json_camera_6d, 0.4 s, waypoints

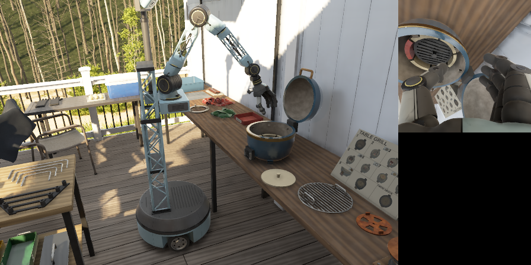R 456 -164 1909, 42 86 29, 65 -51 57, 77, tips 0 -51 176, 30 50 178, 0 50 178, -30 49 178. Base. Camera 894, -5 -92 -38
{"arm": {"position": [0.456, -0.164, 1.909], "rotation": [-0.634, 0.052, 0.772, 0.649, -0.507, 0.567], "gripper": 0.077, "thumb": [0.000, -0.051, 0.176], "index": [0.030, 0.050, 0.178], "middle": [0.000, 0.050, 0.178], "ring": [-0.030, 0.049, 0.178]}, "base": [0.000, 0.000, 0.000]}

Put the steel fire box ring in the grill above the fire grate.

{"arm": {"position": [0.454, -0.186, 1.957], "rotation": [-0.578, 0.076, 0.812, 0.636, -0.581, 0.507], "gripper": 0.098, "thumb": [0.000, -0.062, 0.176], "index": [0.030, 0.060, 0.178], "middle": [0.000, 0.060, 0.178], "ring": [-0.030, 0.060, 0.178]}, "base": [0.000, 0.000, 0.000]}
